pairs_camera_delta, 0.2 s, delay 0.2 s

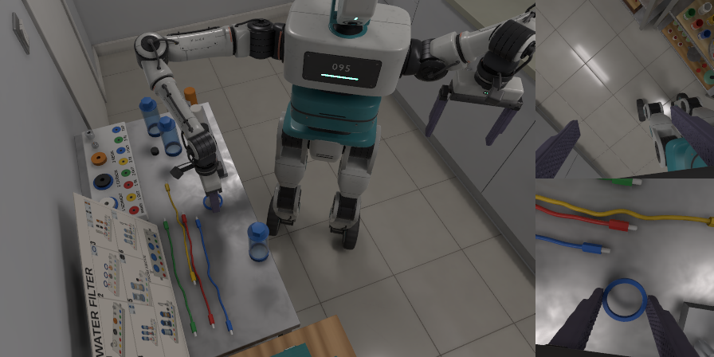R -171 66 1288, 0 58 81, -35 -76 55, 61. L 453 -104 979, 0 58 81, -98 -16 11, 128. Base. Camera 1962, 0 -58 -81

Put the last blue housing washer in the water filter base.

R: position x=-94 y=-40 z=-8 rotation rx=+0.1 ry=+0.0 rz=+0.0 grip=-6 | L: position x=+0 y=-1 z=+0 | base forward=+0 left=+0 turn_left=+0.0
